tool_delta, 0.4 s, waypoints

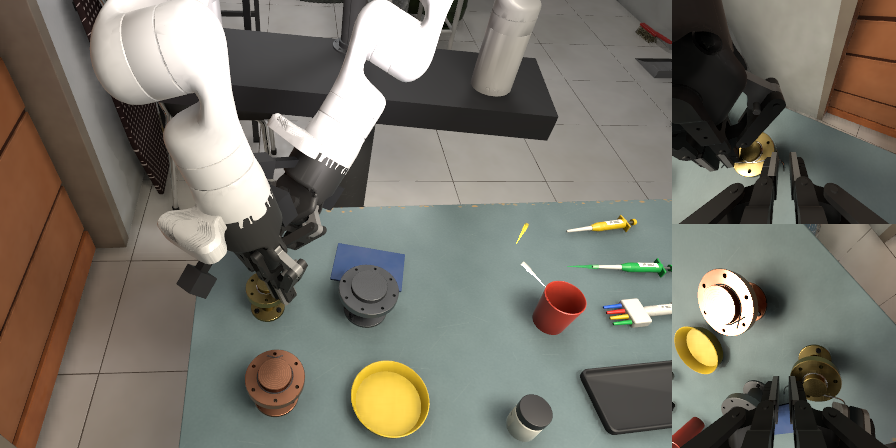R -40 501 352, 29 96 -5, -73 25 64, 10. L -62 510 419, -49 72 -49, -59 14 80, 12. Camera 1331, 4 74 67, 100 -6 0

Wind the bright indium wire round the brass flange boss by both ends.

R502502476502499499540 L506498480500500500538
